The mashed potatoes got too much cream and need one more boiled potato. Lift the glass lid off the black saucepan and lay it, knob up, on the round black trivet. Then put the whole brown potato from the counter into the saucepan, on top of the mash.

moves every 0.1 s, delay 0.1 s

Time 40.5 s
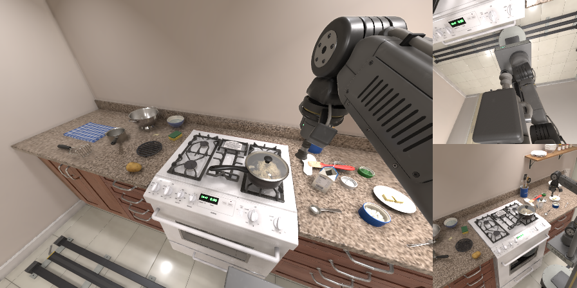C537 R547553310500600500595500470040e544539230

hold
R501502504
R502506509
R505511519
R508517530
R510522539
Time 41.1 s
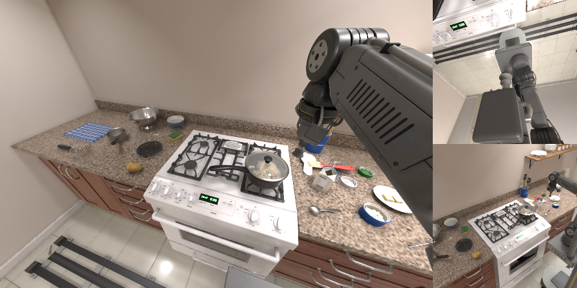C536 R549557316500600500595500470040e544538233

R510525544
R511526545
R511527546
R511527546
R511527546
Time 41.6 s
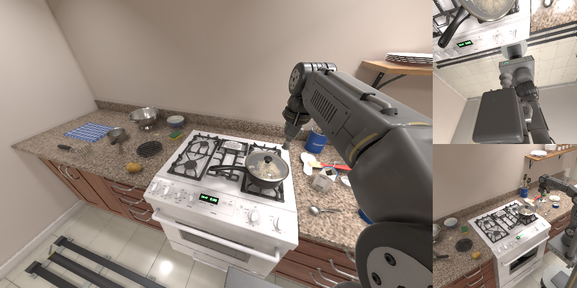C537 R555571340500600499595500470040e546537253

R511528545
R511529544
R511531544
R510533543
R510534540
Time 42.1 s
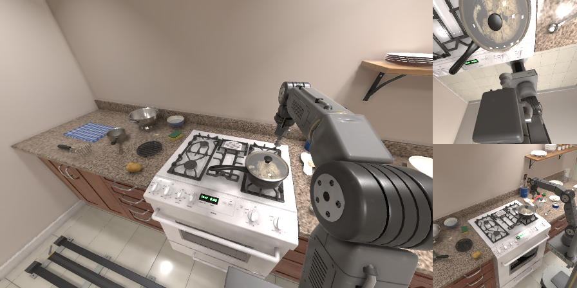C537 R560585363500600499595500470040e549543277

R509536537
R507536531
R505534522
R503527513
R502519506
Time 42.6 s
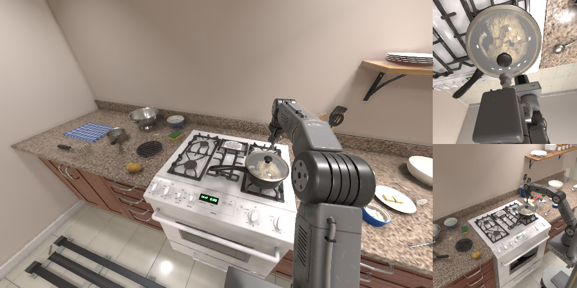C537 R565606382500600500595500470040e552554295

R501511502
R500504500
hold
hold
R500500500500500500460
R499504498
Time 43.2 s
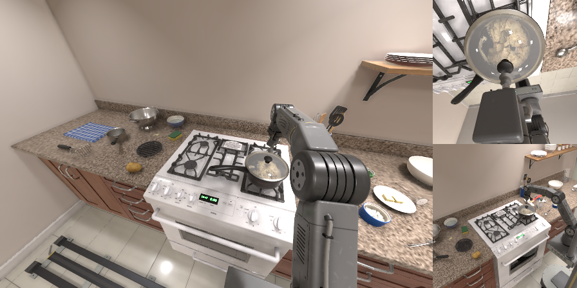C537 R565610383500600500595500470040e552555296

R498508497
R498512496
R498515496
R498514497
R499512499
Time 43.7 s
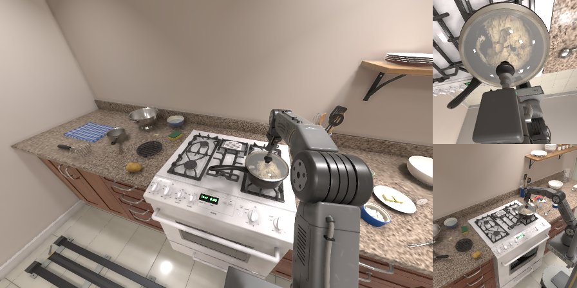C537 R564616381500600500595500470000e552554295

R500508500
R500505500
hold
hold
R500497500
R500492500
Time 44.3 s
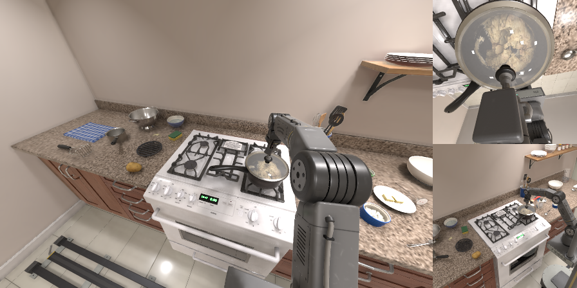C537 R564619381500600500595500470000e552554296

R500483500
R500476500
R498468502
R495464506
R490470511
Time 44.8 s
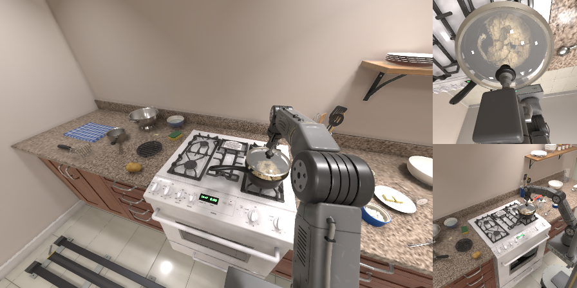C537 R564609381500600500595500470000e552554295

R487479515
R488488513
R492495509
R496498504
hold
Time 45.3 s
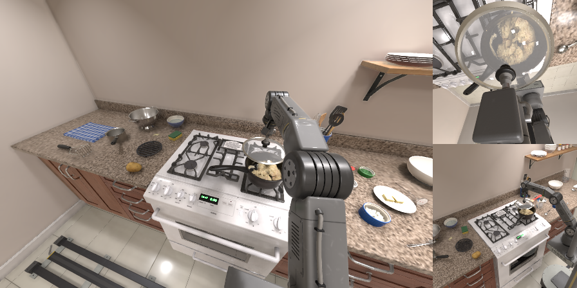C537 R558599387500600500595500470000e550559301

hold
R500499500
hold
B500503500
B500509500
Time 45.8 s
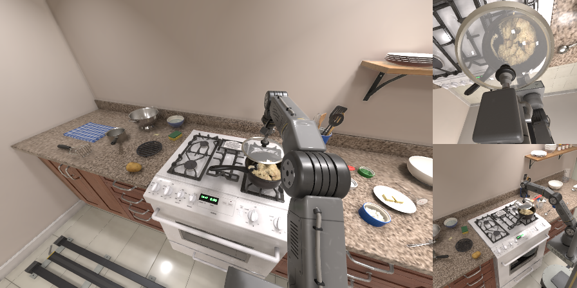C537 R558600388500600500595500470000e550559301

B500516500
B500523500
B500529500
B500535500
B500541500
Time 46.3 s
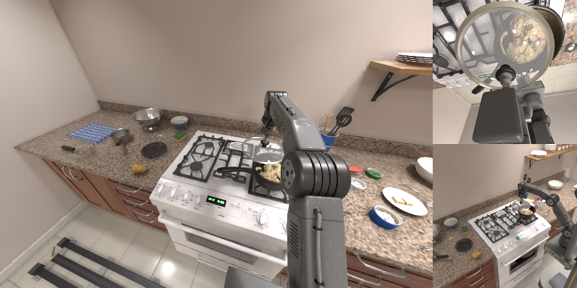C537 R558600388500600500595500470000e552559301

B500546499
B500551499
B500555500
B500559500
B500562500
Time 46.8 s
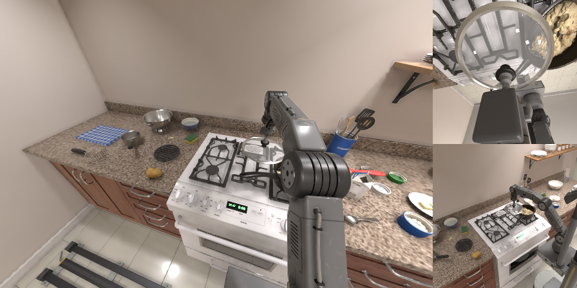C537 R558600388500600500595500470000e553559300

B500565499
B500568499
B499570500
B499571500
B500572500
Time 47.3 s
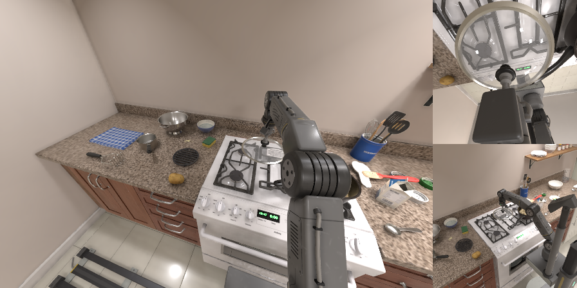C537 R558600388500600500595500470000e550559301

B500571499
B500571499
B500569500
B499568500
B499565500
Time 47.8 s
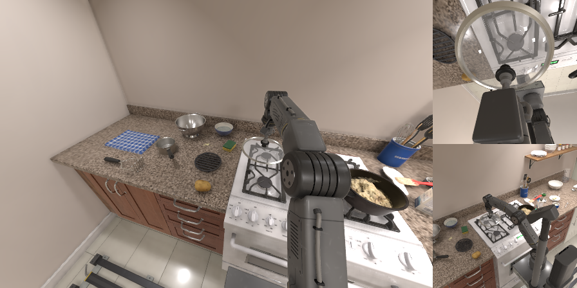C537 R558600388500600500595500470000e554559300

B500562499
B500558499
B500555500
B500550500
B499545500
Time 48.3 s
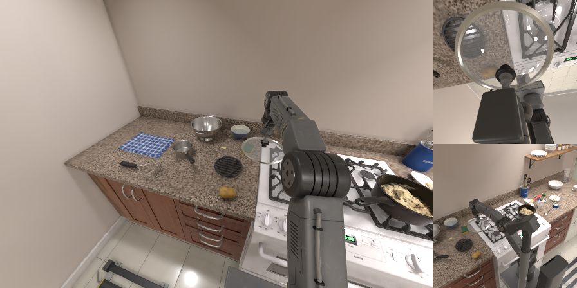C537 R558600388500600500595500470000e550559301

B499540500
B500535500
B500528500
B500522500
B500515500
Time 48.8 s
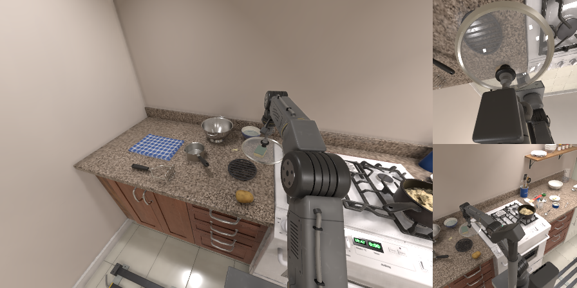C537 R558600388500600500595500470000e551559301

B500509499
hold
hold
hold
hold
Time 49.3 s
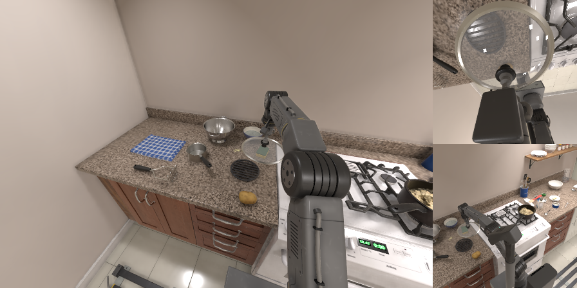C537 R558600388500600500595500470000e550559301

hold
R497503503
R493508506
R487516511
R483524515
R480532518
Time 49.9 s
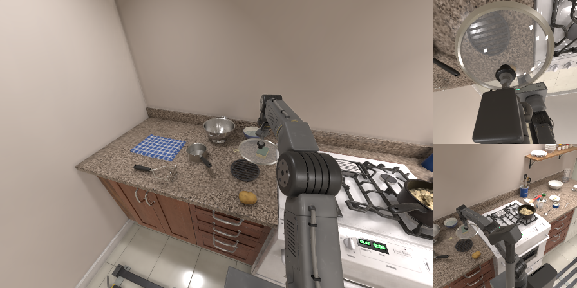C537 R555604391500600500595500470000e549561304

R479539518
R482543515
R485544512
R490543509
R493540505500499500500
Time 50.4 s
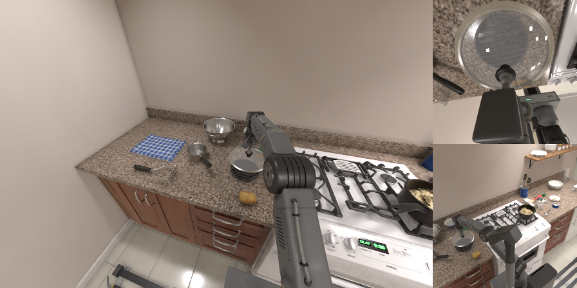C537 R545626399500600500595500470000e545571312

R497534502
R499527500
R500519500
R500512499
R500508500
